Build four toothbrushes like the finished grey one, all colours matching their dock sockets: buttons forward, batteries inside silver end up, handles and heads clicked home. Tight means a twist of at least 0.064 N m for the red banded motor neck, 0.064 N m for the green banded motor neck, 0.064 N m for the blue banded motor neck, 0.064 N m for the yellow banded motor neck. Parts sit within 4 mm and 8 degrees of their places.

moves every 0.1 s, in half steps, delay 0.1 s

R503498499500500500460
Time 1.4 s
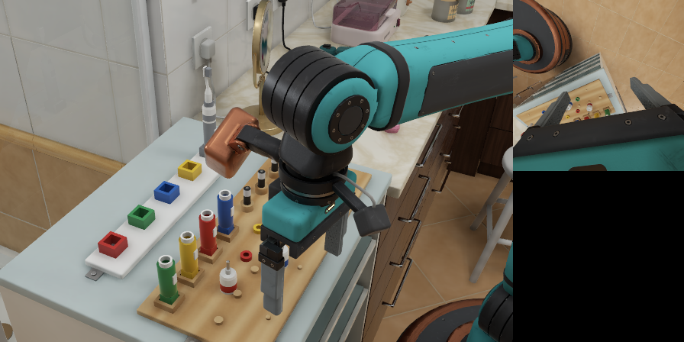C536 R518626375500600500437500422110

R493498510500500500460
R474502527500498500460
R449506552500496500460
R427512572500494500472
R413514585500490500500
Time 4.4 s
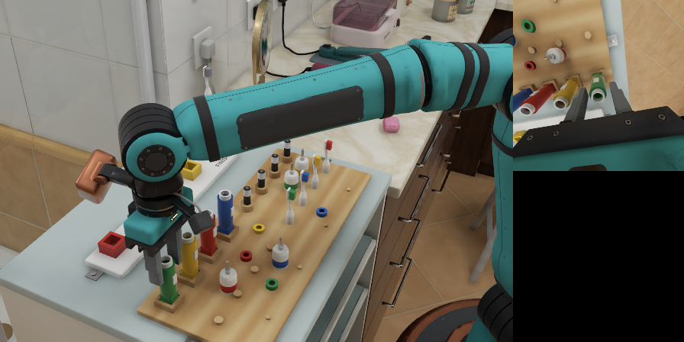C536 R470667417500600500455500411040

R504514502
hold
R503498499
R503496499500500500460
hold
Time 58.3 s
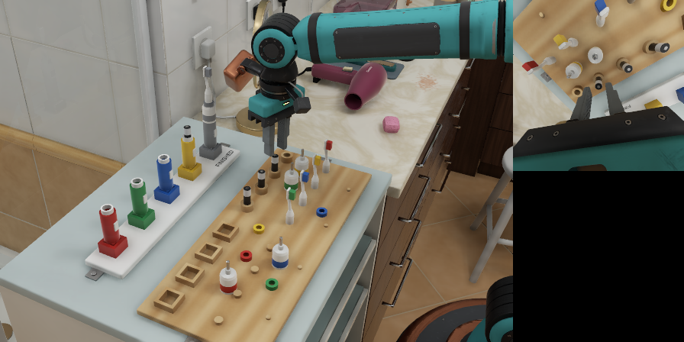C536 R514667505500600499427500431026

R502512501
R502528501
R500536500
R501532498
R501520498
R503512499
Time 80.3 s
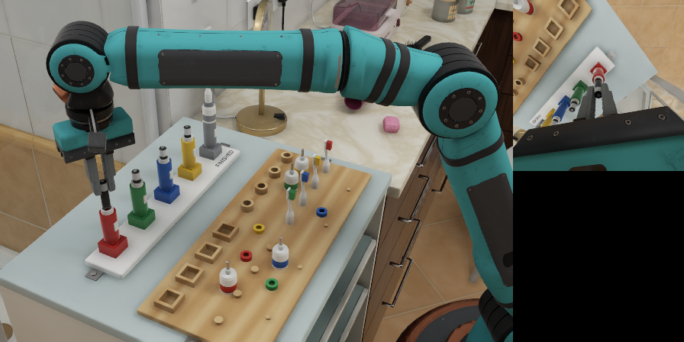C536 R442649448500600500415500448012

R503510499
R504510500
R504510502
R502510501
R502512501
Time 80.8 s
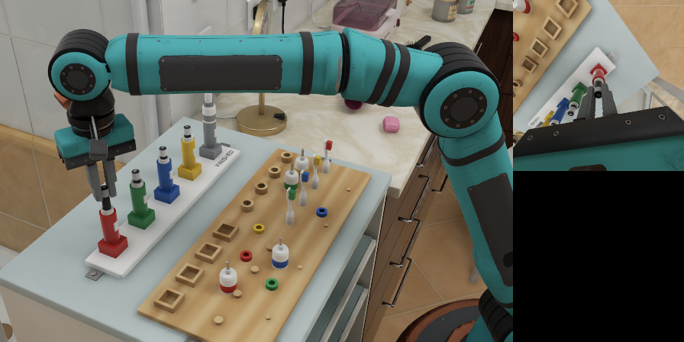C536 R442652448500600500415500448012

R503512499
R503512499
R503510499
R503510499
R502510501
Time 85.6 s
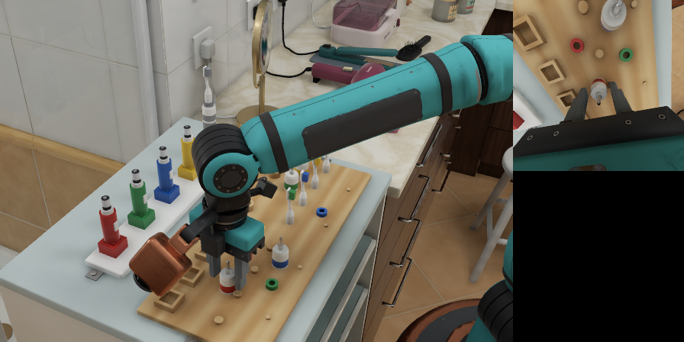C536 R493678425500600500583500444040

R503500499
hold
R502498501499500502460
hold
hold
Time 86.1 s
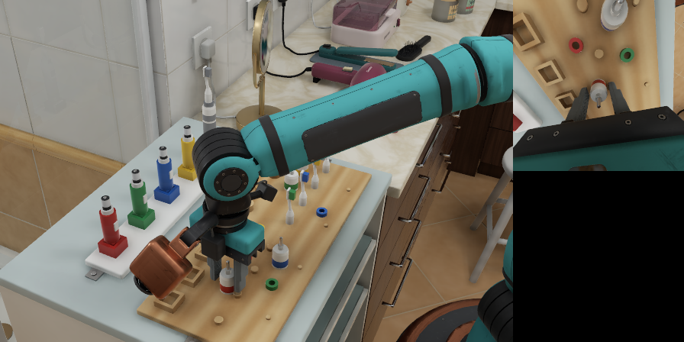C536 R493679425500600500583500444027

hold
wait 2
R498478504500490500500
R489458508500474500500
R465438518500446500500
R442428527500420500500
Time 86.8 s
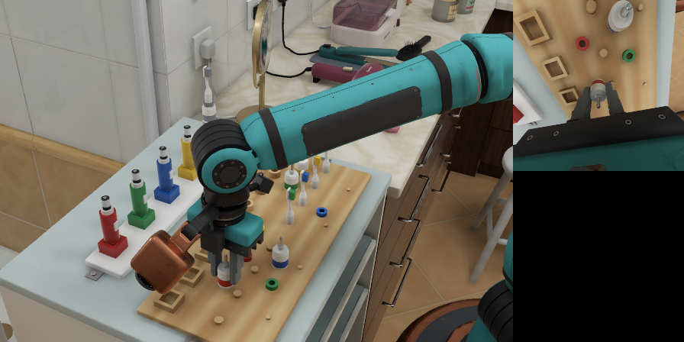C536 R492675426499600500588500452026

R422426535501402498500
R412428541501396498500
R408432543500394500500
R405436544500392500500
R405436544500392500500
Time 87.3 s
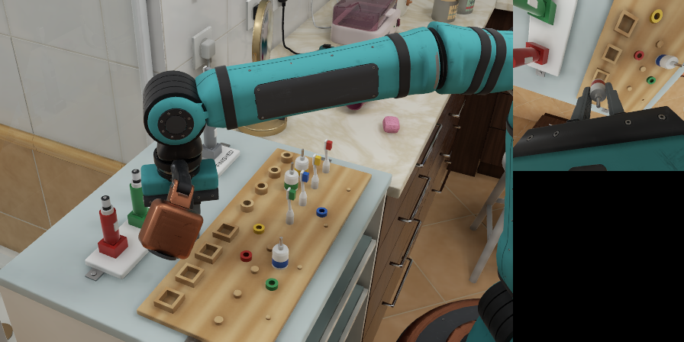C536 R473660434500600499597500526026

R403440545502392501500
R402444547502394501500
R402450547502396501500
R411460543502406501500
R424474536502420501500
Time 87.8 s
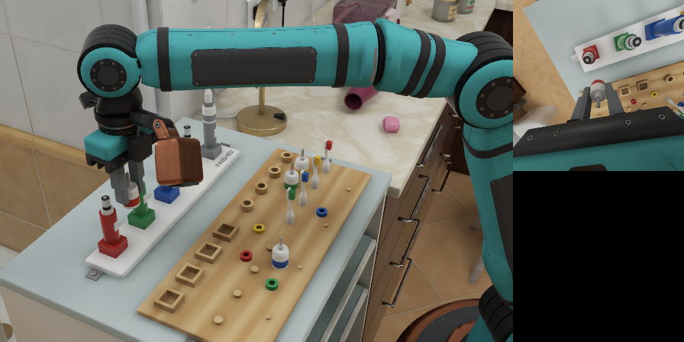C536 R451647444500600499547500588026

R448494524502444501500
R472510514500466500500
R491512504
R499506502
hold
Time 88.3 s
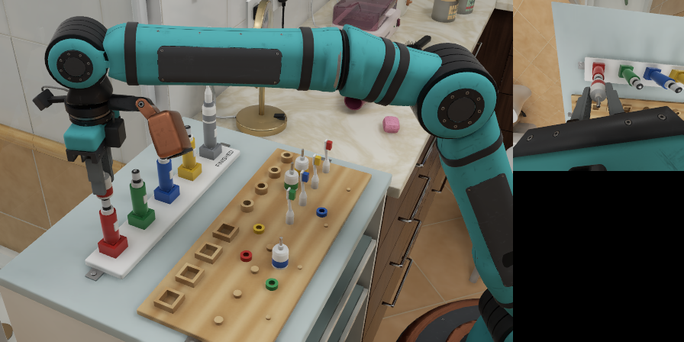C536 R442648448501600500514500599026

hold
R503500499
R503502499
R503506499
R503508499
R504508500
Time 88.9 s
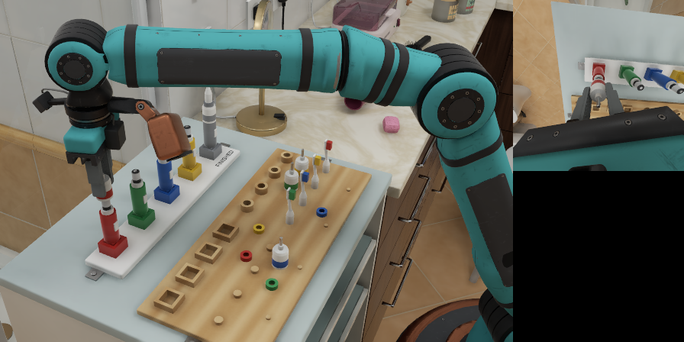C536 R442649448501600500515500599026

R504508500
R504508502
R502510501
R502510501
R503508499
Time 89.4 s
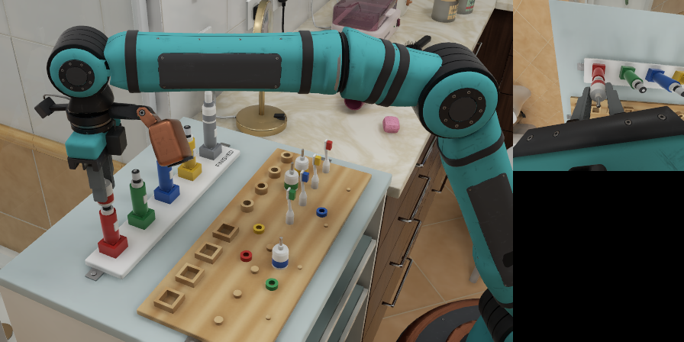C536 R442651448500600500515500599026

R503508499
R503508499
R502510501
R504510502
R504506500
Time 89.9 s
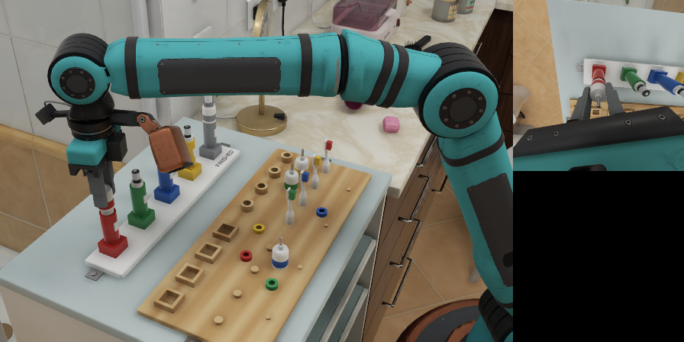C536 R442654448500600500515500599026

R503502499
hold
hold
R503502499500542500500
R503502499500586500500
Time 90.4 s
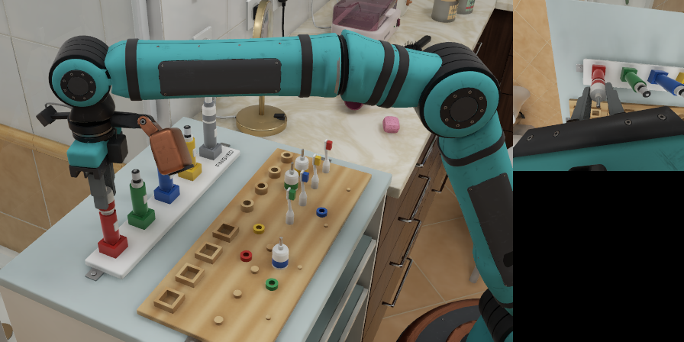C536 R442655448500600500515500599026

R503502499500620500500
R503502499500626500500
R503502499500628500500
R503502499500628500500
R503502499500628500500
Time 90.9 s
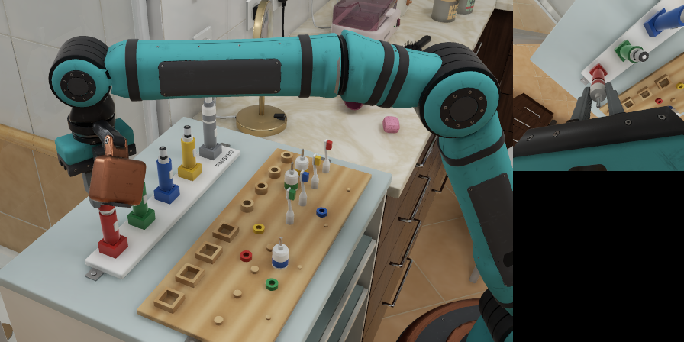C536 R442655448500600500586500550026

R503502499500628500500
R502502501500628500500
R502502501500628500500
R502502501500626500500
R503502499500626500500
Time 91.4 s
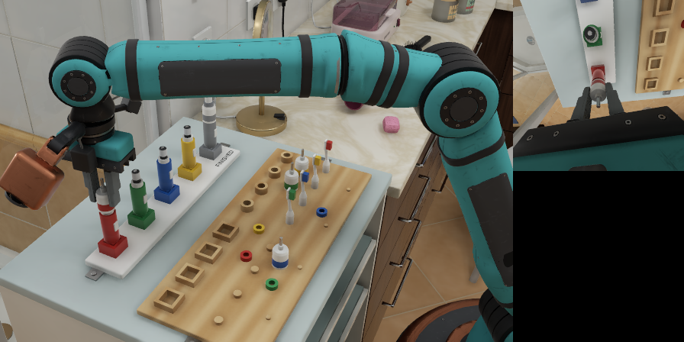C536 R442655448500600500590500456026

R503502499500628500500
R503502499500628500500
R503502499500628500500
R503502499500628500500
R503502499500628500500
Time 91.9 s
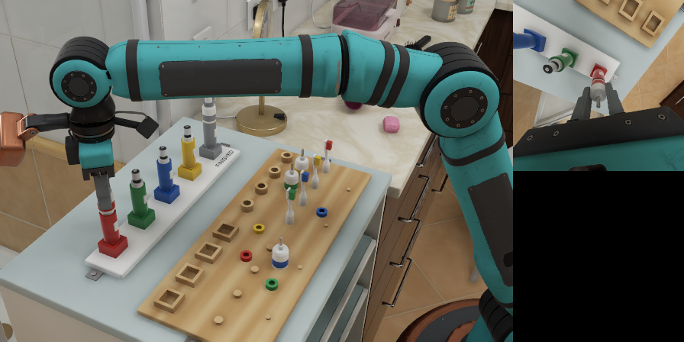C536 R442655448500600500514500401026

R503502499500628500500
R503502499500628500500
R503502499498628499500
R503502499498628499500
R503502499498626499500
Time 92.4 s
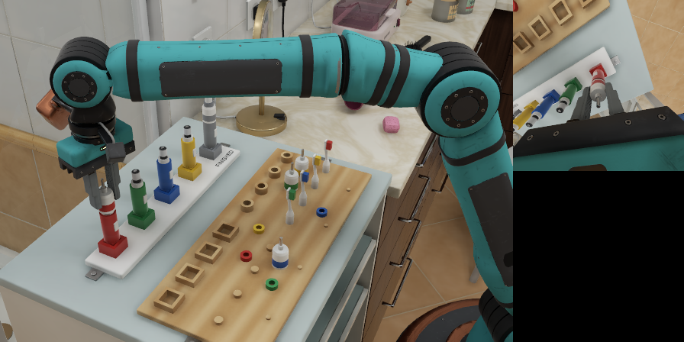C536 R442655448500600500425500434026

R503502499500626500500
R503502499500628500500
R503502499498628499500
R503502499498628499500
R503502499500628500500
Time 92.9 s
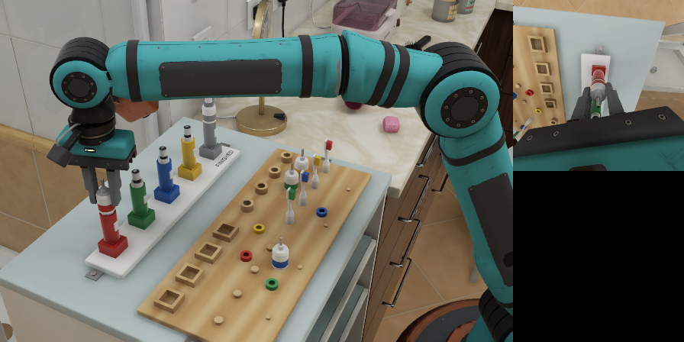C536 R442655448500600500403500525026

R503502499500628500500
R503502499500628500500
R503502499500620500500
R503502499500584500500
hold
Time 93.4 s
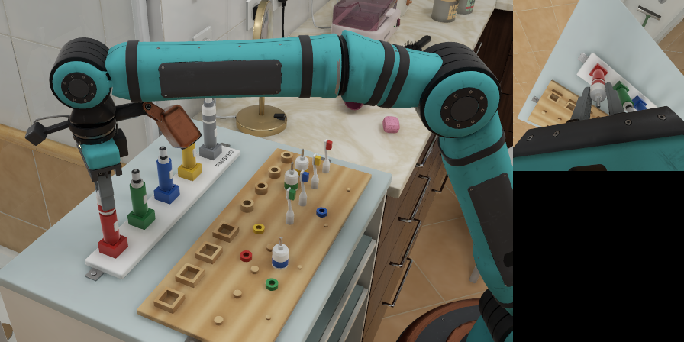C536 R442655448500600500464500593026

R503502499500512500500
hold
hold
R503496499
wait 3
R503496499500500500511
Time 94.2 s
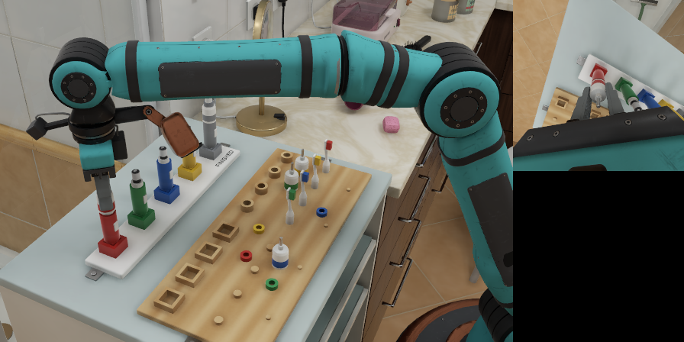C536 R442655448500600500474500597026

hold
hold
R504498502
R504498502500496500500
R504498502499464502500
R502500501499420502500
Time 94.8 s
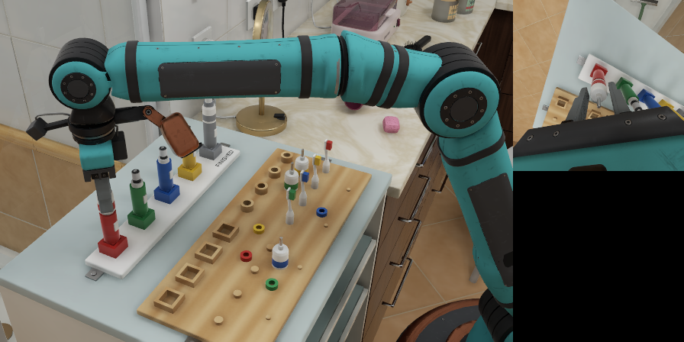C536 R442655448500600500474500597037

R502500501499384502500
R503500499500370500500
R503498499500366500500
R503496499502366501500
R502496501501368503500
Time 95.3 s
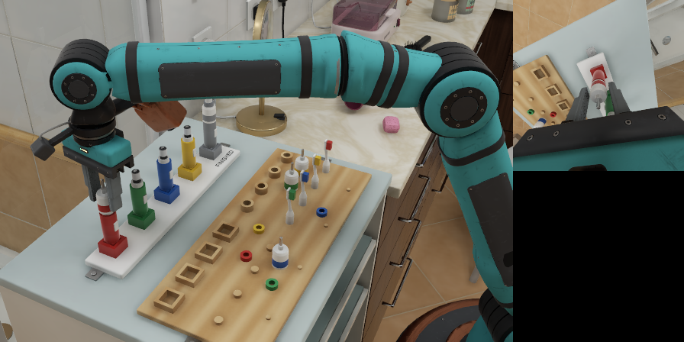C536 R442656448500600499413501549037

R503496499501368503500
R504496500500368500500
R504496500500368500500
R502496501500368500500
R502496501499368502500
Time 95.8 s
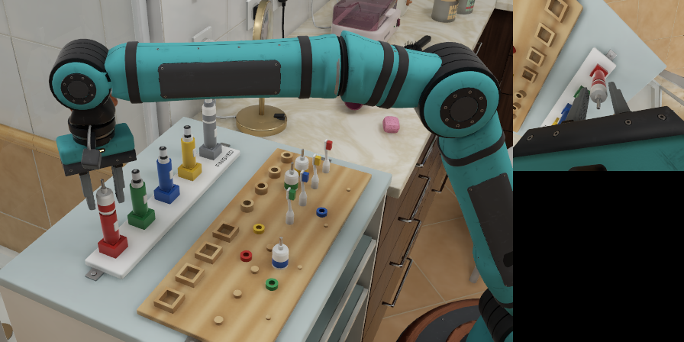C536 R442656448501600500413501451037

R502496501499368502500
R504496500499368502500
R504496500499368502500
R503496499499368502500
R502496501499368502500
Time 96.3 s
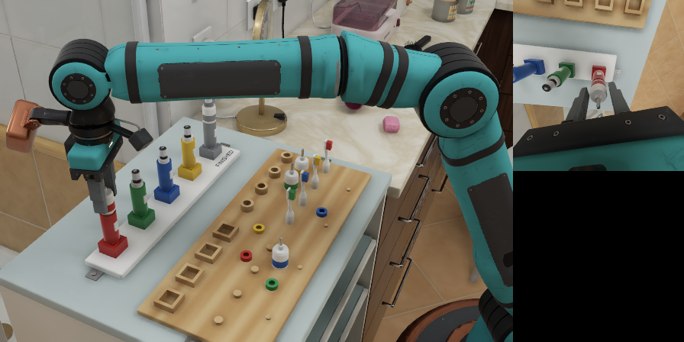C536 R442656448500600500497500400037

R502496501500368500500
R502496501500368500500
R503496499500368500500
R503496499498368499500
R504496502498368499500
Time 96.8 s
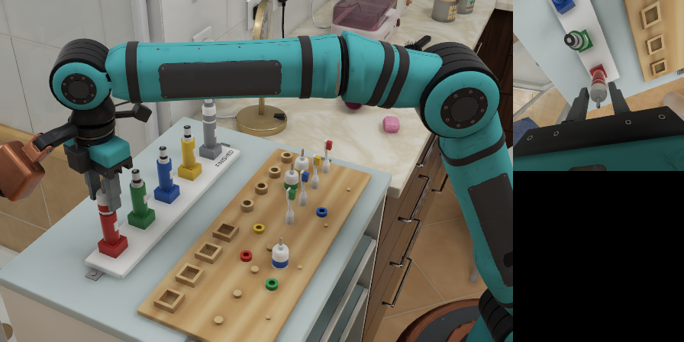C536 R442656448500600501584500445037

R502496501498368499500
R502498501500370500500
R503496499500404500500
R503498499500448500500
hold
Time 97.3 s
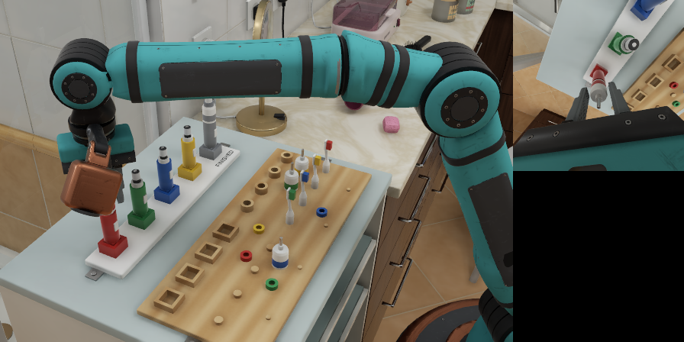C536 R442656448500600500592500539037

R502498501500498500485
hold
hold
hold
R503496499500504500494
R503496499500538500500
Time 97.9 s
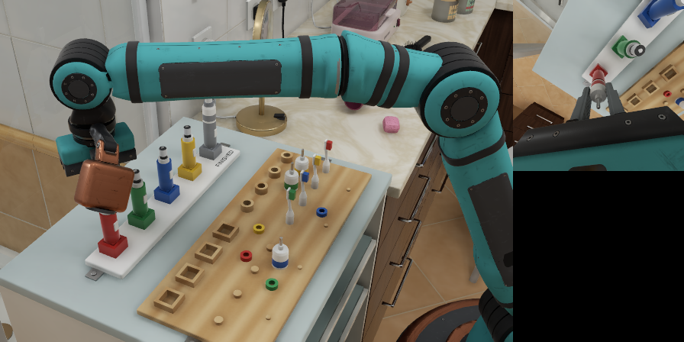C536 R442656448500600500589500545027

R503496499500582500500
R503496499500616500500
R502496501500630500500
R502496501500632500500
R503496499500632500500
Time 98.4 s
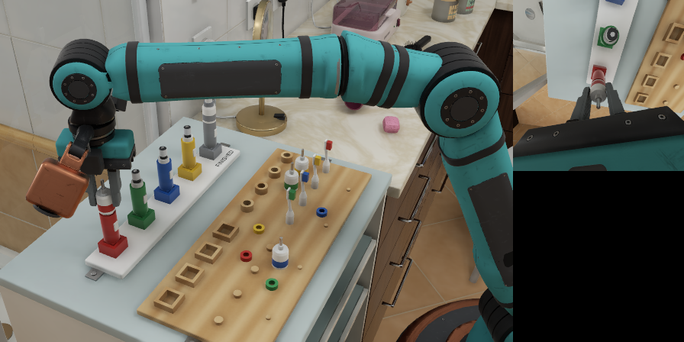C536 R442656448500600500599500487027

R503496499500632500500
R503496499500632500500
R503496499500632500500
R503496499500632500500
R503496499500632500500
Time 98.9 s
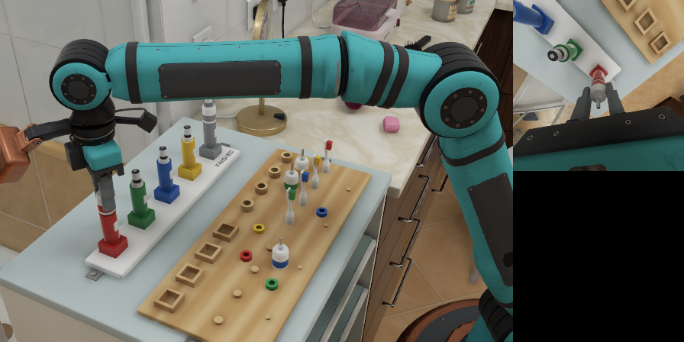C536 R442656448500600500540500409027

R503496499500632500500
R503496499500632500500
R503496499500632500500
R503496499500632500500
R503496499500632500500
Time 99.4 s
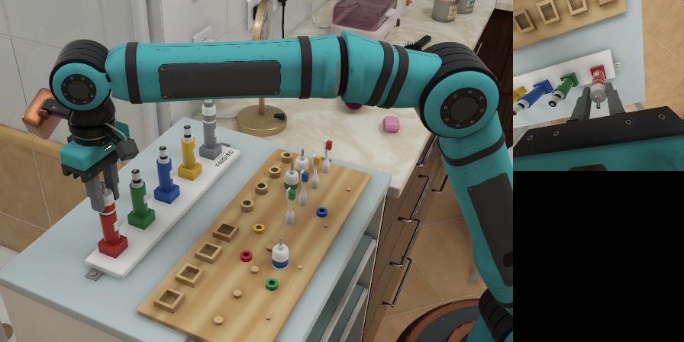C536 R442656448500600500443500418027

R503496499500634500500
R502496501500634500500
R502496501500632500500
R502496501500632500500
R503496499500632500500
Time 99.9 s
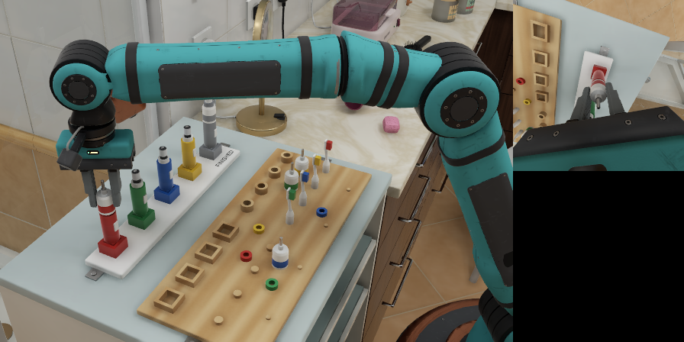C536 R442656448500600500400500507027

R503496499500632500500
R503496499500632500500
R502496501500630500500
R502496501500596500500
R502496501500552500500
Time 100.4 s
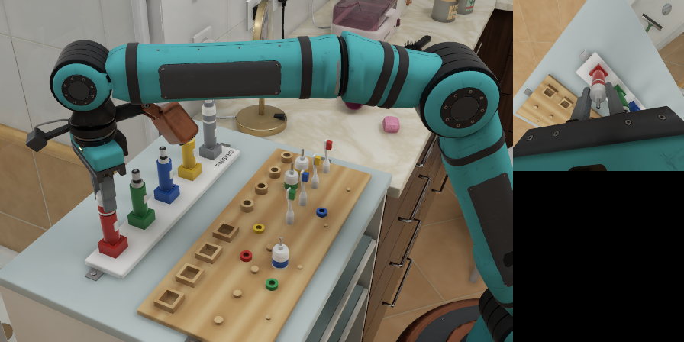C536 R442656448500600500454500589027

hold
hold
hold
R503496499500498500510
hold
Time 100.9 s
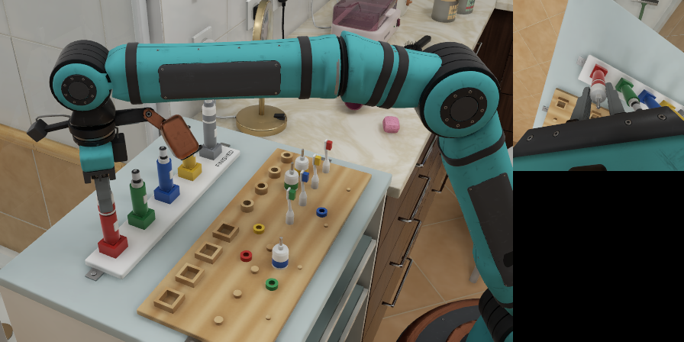C536 R442656448500600500475500597027

hold
hold
R504496502500484500500
R504496502500442500500
R504496502499400502500
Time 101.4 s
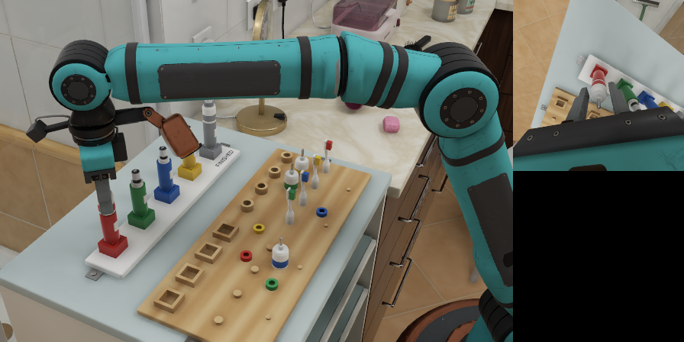C536 R442656448500600500469500595037

R503496499499374502500
R503496499501368503500
R503496499502368501500
R502498501502368501500
R502498501500368500500
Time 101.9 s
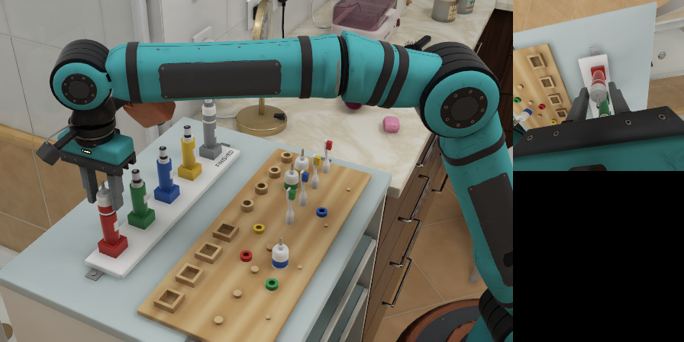C536 R442656448500600500405500530037

R503498499500366500500
R504496500499366502500
R504496500501368503500
R504496502499368502500
R503496499499368502500
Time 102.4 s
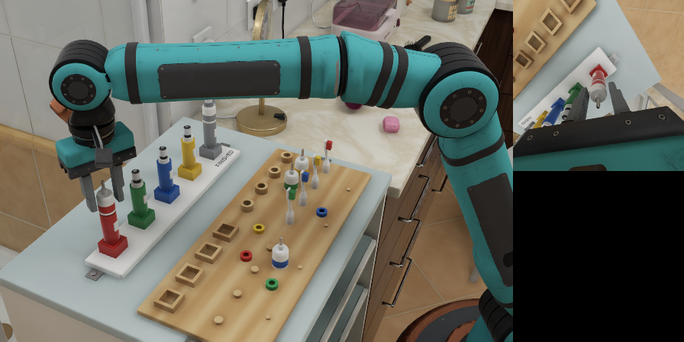C536 R442656448500600500425500434037

R503496499499368502500
R504496500499368502500
R504496502499368502500
R502496501500368500500
R502498501500368500500
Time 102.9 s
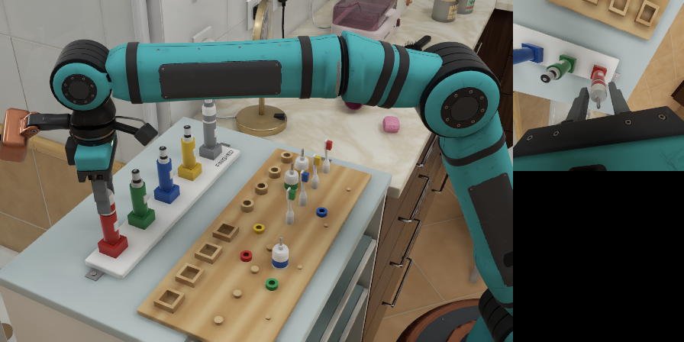C536 R442656448500600500518500402037

R503496499500368500500
R504496500499368502500
R503496499497368501500
R502496501498368499500
R502498501500368500500
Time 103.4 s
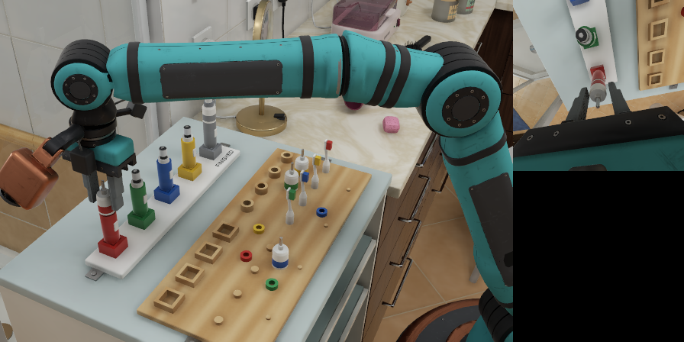C536 R442656448500600500593500464037

R502498501500368500500
R504496500500384500500
R503496499500426500500
hold
hold
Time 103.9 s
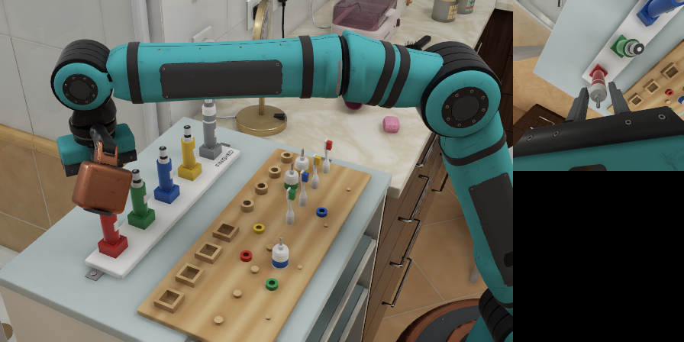C536 R442656448499600500589501545037

R504498502501500498485
hold
hold
R503496499
R503496499500518500500
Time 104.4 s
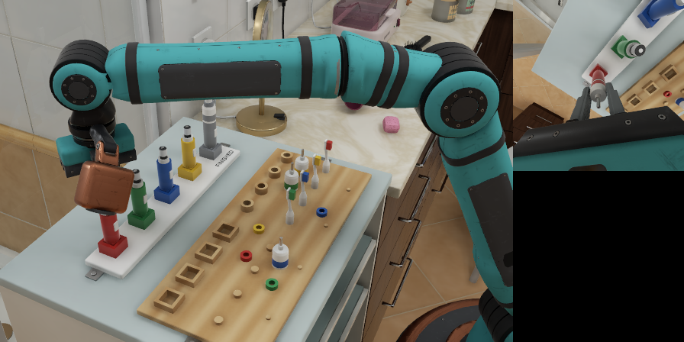C536 R442656448500600500589500545027

R503496499500560500494
R503496499500602500500
R502498501499626502500
R502498501499632502500
R502498501500634500500
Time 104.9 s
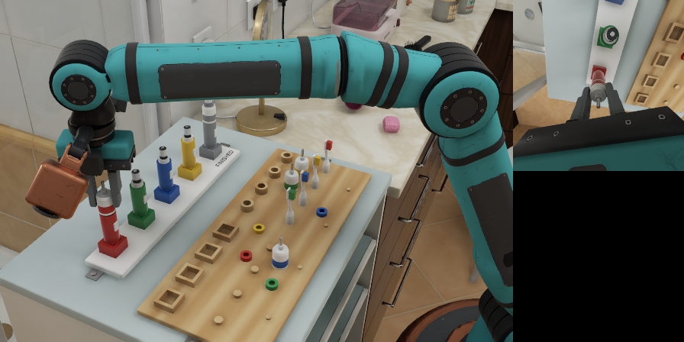C536 R442656448500600500599500487027

R503498499500634500500
R503498499500634500500
R503498499500634500500
R503498499500634500500
R504498500500634500500
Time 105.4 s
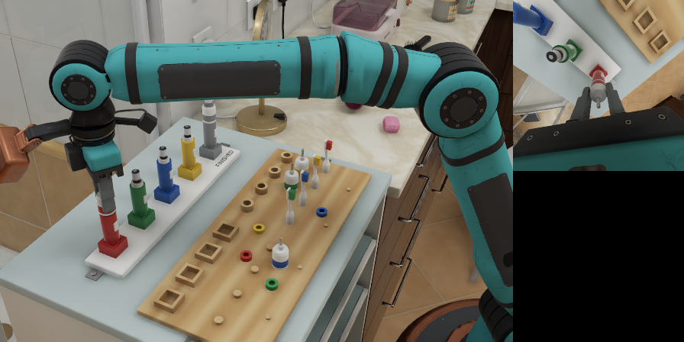C536 R442656448500600500539500408027

R503498499500634500500
R503498499500634500500
R503498499500632500500
R503498499500632500500
R503498499500634500500
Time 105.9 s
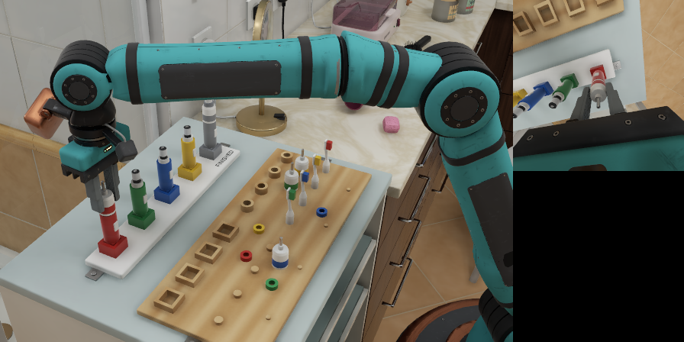C536 R442657448500600500441500420027

R503498499500634500500
R503498499500634500500
R503498499500632500500
R503498499500634500500
R503498499500634500500
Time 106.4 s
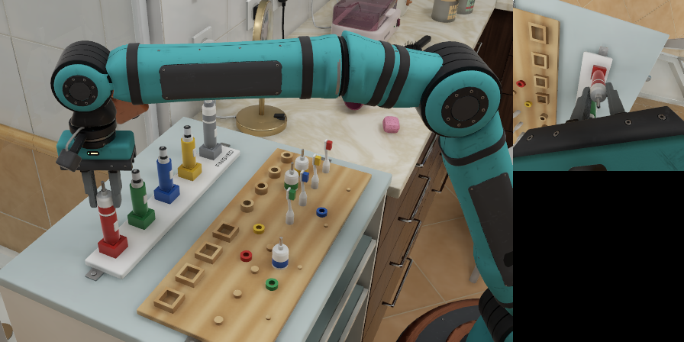C536 R442657448500600500400500510027

R503498499500634500500
R503498499498626499500
R502496501498608499500
R502496501498586499500
R503496499500564500500
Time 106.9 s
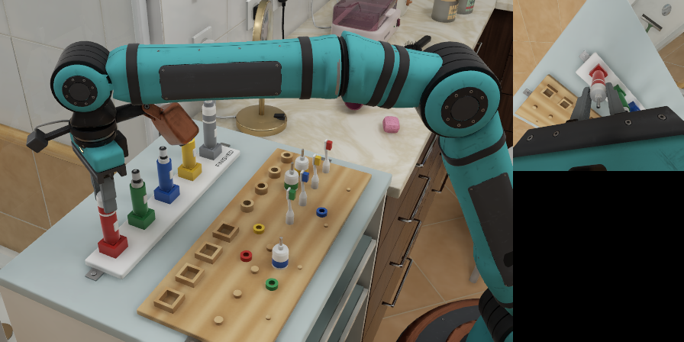C536 R442657448500600500450500587027

R503496499500544500500
R503496499500524500500
hold
hold
hold
R503496499500502500513
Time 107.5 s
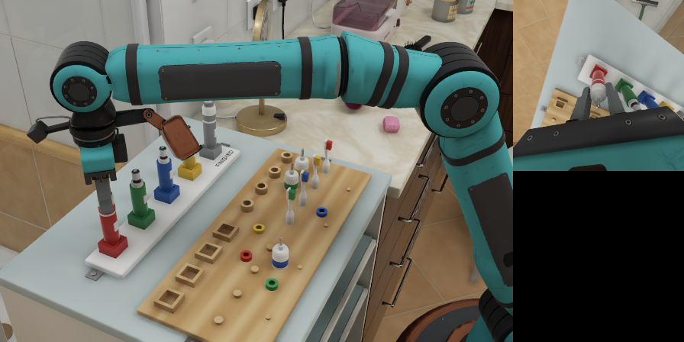C536 R442657448500600500473500596027

R503498499
hold
hold
hold
R504496502
R504488502
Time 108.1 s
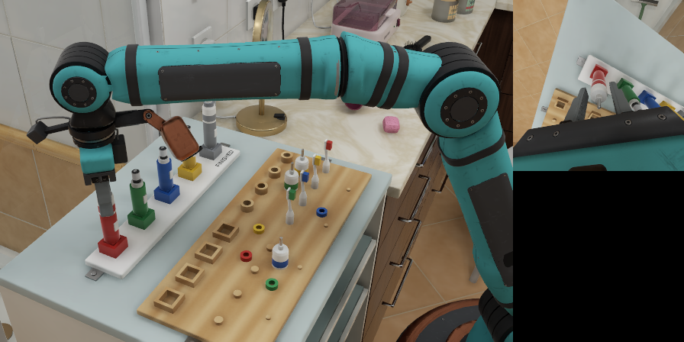C536 R442657447500600500474500597040

R504466502
R505440498499492502500
R514412499499468502500
R534404496500444500500
R565416494500422500500
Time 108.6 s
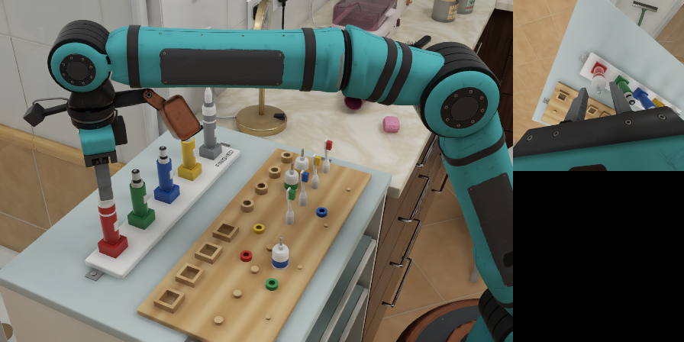C536 R443646448500600500464500593040

R594442490500410500500
R617472486500402500500
R627496485500398500500
R627516485500398500500
R626526487500398500500
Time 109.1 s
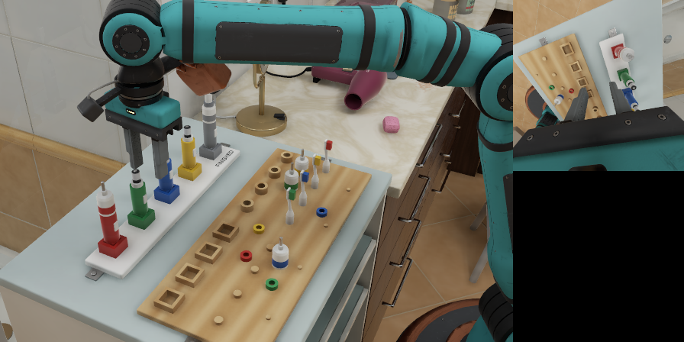C536 R464638445500600500412500547040

R623534487500398500500
R623540487502398501500
R621544486502398501500
R619548487500398500500
R616554488500398500500
